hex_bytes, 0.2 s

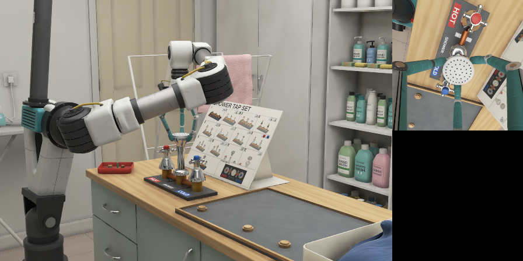R -57 369 1869, 0 100 0, 91 0 42, 50, tips 0 -30 199, 28 16 199, -28 16 199. Base. Camera 1430, 0 18 98, 100 1 0

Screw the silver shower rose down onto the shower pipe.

800800800800805CB1CC3800800800800800800800800800800800800
